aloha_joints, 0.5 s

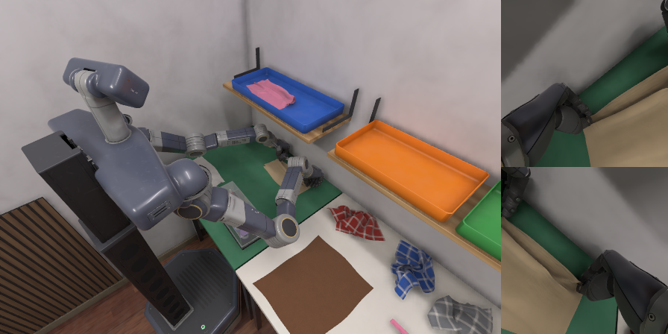R joints 46 56 -77 72 34 -57 34, 629 -275 16, 1 0 -100, 99 -11 1, 0, tips 14 34 125, 17 50 125, 4 47 125, -12 47 121, -27 49 109. L joints -17 62 -35 28 16 -50 23, 686 -75 17, 2 -1 -100, -96 27 -2, 0, tips 14 -36 125, 20 -49 125, 4 -47 125, -13 -47 122, -28 -49 109. Torso joints 521. Base. Camera -118 -653 915, 50 51 -69, 67 -74 -6
[-0.303, 1.083, -0.604, 0.495, 0.284, -0.876, 0.403, 0.00, 0.014, -0.036, 0.125, 0.020, -0.049, 0.125, 0.004, -0.047, 0.125, -0.013, -0.047, 0.122, -0.028, -0.049, 0.109, 0.803, 0.978, -1.340, 1.249, 0.593, -0.999, 0.587, 0.00, 0.014, 0.034, 0.125, 0.017, 0.050, 0.125, 0.004, 0.047, 0.125, -0.012, 0.047, 0.121, -0.027, 0.049, 0.109, 0.521, 0.000, 0.000, 0.000]

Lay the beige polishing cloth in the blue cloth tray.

[-0.290, 1.072, -0.606, 0.536, 0.278, -0.904, 0.408, 0.00, 0.017, -0.059, 0.116, 0.020, -0.038, 0.120, 0.005, -0.042, 0.122, -0.013, -0.047, 0.122, -0.028, -0.049, 0.109, 0.813, 0.981, -1.336, 1.270, 0.591, -1.014, 0.590, 0.01, 0.018, 0.059, 0.117, 0.020, 0.037, 0.121, 0.005, 0.042, 0.123, -0.012, 0.047, 0.121, -0.027, 0.049, 0.109, 0.521, 0.000, 0.000, 0.000]
